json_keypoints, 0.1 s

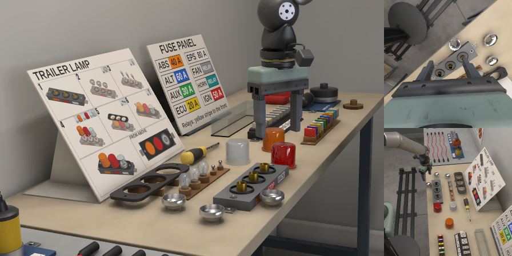R 295 -355 146, 0 0 -100, 83 -56 0, 72. Camera 1404 18 425, -87 -44 -23, -44 90 -4
{"arm": {"points": [294.7, -354.8, 265.9, 256.4, -329.2, 145.9, 332.6, -380.8, 145.9]}}

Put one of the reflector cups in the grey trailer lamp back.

{"arm": {"points": [329.7, -353.3, 244.9, 289.9, -330.1, 124.9, 369.1, -377.0, 124.9]}}
